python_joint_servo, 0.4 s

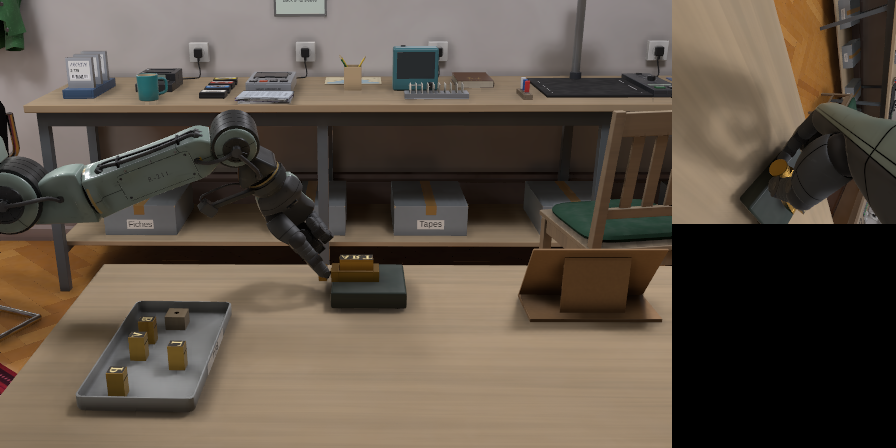R joints -7 28 81 14 -77 -102, 762 103 45, 61 -31 -73, 0 92 -39, 10, tips 19 35 148, 22 76 150, 8 52 80, -13 49 72. Torso joints 613. Base. Camera 825 -1101 550, -3 94 -33, 100 3 -1
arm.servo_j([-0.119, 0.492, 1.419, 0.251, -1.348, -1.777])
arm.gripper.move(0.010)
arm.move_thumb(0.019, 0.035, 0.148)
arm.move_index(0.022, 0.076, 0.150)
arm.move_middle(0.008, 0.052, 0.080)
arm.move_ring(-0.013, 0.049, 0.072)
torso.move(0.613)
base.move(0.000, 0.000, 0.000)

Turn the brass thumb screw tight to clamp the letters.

arm.servo_j([0.008, 0.471, 1.385, 0.606, -1.293, -1.835])
arm.gripper.move(0.000)
arm.move_thumb(0.021, 0.052, 0.143)
arm.move_index(0.024, 0.058, 0.144)
arm.move_middle(0.008, 0.053, 0.076)
arm.move_ring(-0.013, 0.050, 0.069)
